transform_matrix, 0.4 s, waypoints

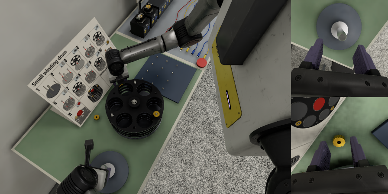R 388 -299 40, -1 0 -100, -93 -37 0, 42. L 416 147 164, -6 -30 -95, -99 17 0, 62. Base. Camera 243 225 880, 1 -46 -89, -100 -1 -1
right matrix: 0.370 -0.929 -0.006 0.388 -0.929 -0.370 0.004 -0.299 -0.006 0.004 -1.000 0.040; gripper: 0.042
left matrix: -0.160 -0.986 -0.056 0.416 -0.937 0.170 -0.304 0.147 0.309 0.004 -0.951 0.164; gripper: 0.062
base: 0.000 0.000 0.000

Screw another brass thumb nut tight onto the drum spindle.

right matrix: 0.371 -0.929 -0.005 0.389 -0.929 -0.371 0.003 -0.298 -0.005 0.004 -1.000 0.016
left matrix: -0.160 -0.985 -0.056 0.416 -0.937 0.170 -0.304 0.147 0.309 0.004 -0.951 0.164
